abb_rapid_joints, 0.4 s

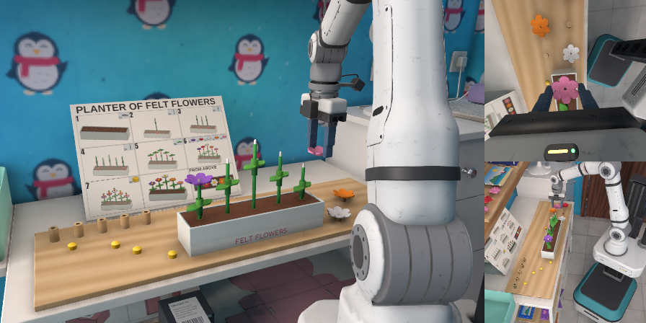R joints 89 14 108 0 58 66, 68 -470 195, 0 -1 -100, -42 91 0, 50. Torso joints 395. Base. Camera 269 420 454, -2 -95 -31, -100 2 1
MoveAbsJ [89.0,14.4,107.8,0.0,57.6,66.4], vmax, fine, tool0;
g_MoveTo 50.2;
Set_torso [395.2];
Set_base [0.0,0.0,0.0];

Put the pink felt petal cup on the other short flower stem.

MoveAbsJ [88.2,13.9,107.8,0.2,58.1,67.1], vmax, fine, tool0;
g_MoveTo 50.0;
